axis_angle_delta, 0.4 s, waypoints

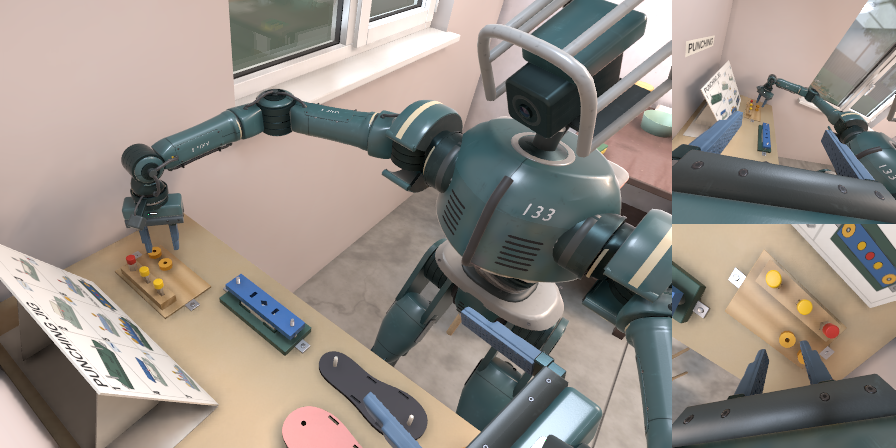R 484 -525 83, 1 3 -100, 87 -49 -1, 45. L 497 123 443, -13 -98 -18, -96 8 27, 110. Base. Camera 722 197 782, -56 -51 -66, -73 68 9

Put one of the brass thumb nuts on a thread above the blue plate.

right position: 0.1 -0.5 -2.3; rotation: -0.12 0.01 0.99 12.5
left position: 0.0 0.0 0.0
base: 0.0 0.0 0.0
